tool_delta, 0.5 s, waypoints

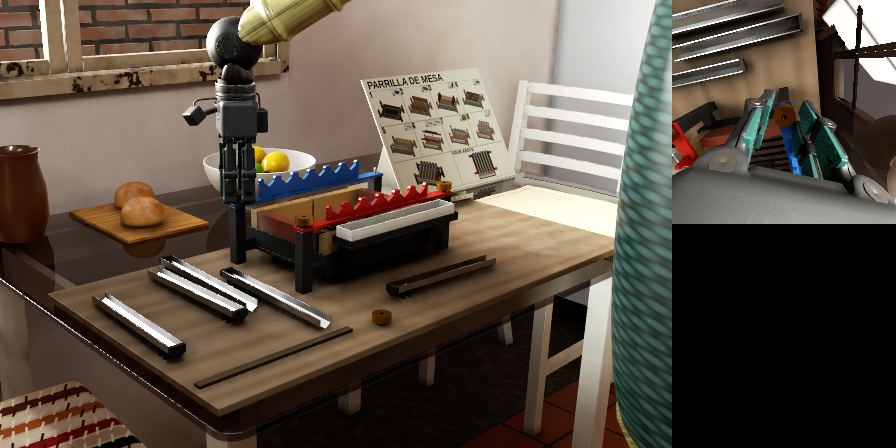R -156 350 1306, 0 100 -1, -25 1 97, 34. Base. Camera 515, 0 30 95, 100 -2 0

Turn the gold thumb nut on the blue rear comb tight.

R501500499499500373500 B500500500
